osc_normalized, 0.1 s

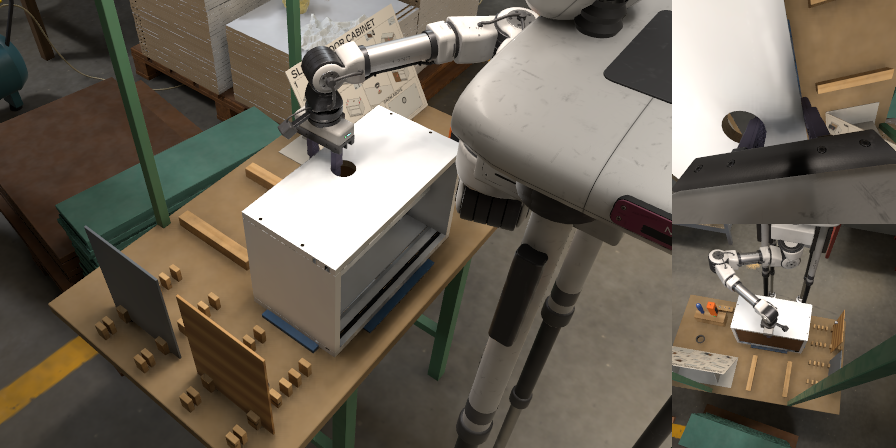R 609 -37 249, -1 0 -100, 100 0 -1, 45. Base. Camera -20 718 1114, 43 -54 -72, -78 -63 1

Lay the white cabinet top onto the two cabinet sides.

[0.000, 0.000, 0.000, 0.000, 0.000, 0.000, -0.16, 0.000, 0.000, 0.000]
